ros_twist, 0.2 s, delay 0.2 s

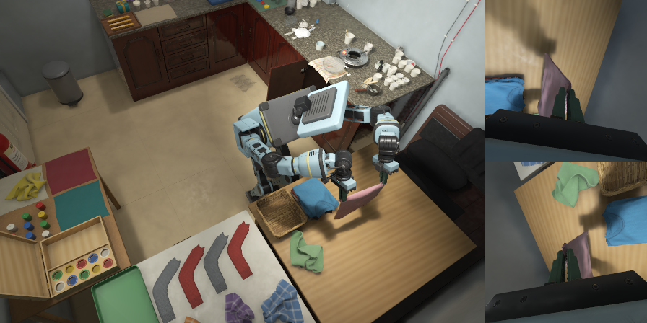R 638 -54 1110, 41 2 -91, -91 0 -42, 6. L 645 174 1111, 41 1 -91, 91 0 41, 5. Base. Camera 1018 -782 2361, -50 27 -83, 44 90 3

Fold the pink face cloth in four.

right_twist: {linear: {x: 0.000, y: 0.000, z: 0.000}, angular: {x: 0.00, y: 0.00, z: 0.00}}
right_gripper: {position: 0.007}
left_twist: {linear: {x: 0.000, y: 0.000, z: 0.000}, angular: {x: 0.00, y: 0.00, z: 0.00}}
left_gripper: {position: 0.003}
cmd_vel: {linear: {x: 0.000, y: 0.000}, angular: {z: 0.00}}
